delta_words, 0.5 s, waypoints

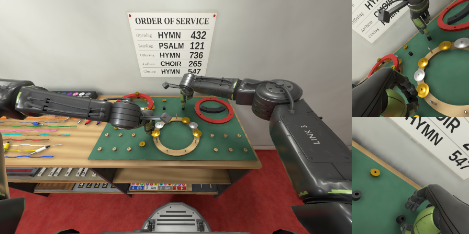R 45 452 553, -1 100 0, 8 0 100, 28, tips 15 25 125, 24 68 125, 6 68 125, -10 40 66, -21 39 59. L -112 409 316, 0 100 -1, -3 -1 -100, 9, tips 15 -33 124, 24 -56 125, 6 -60 125, -10 -42 56, -22 -42 51. Base. Head 0 46. Camera 514, 0 72 70, 100 0 0

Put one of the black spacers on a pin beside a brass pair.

R right 0 open 1t500500500i500500500m500500500r500500499l500500500 L right 24 down 4 near 15 ccw 7 close 9t501493498i499503499m500504499r500500500l501500500 B500500500
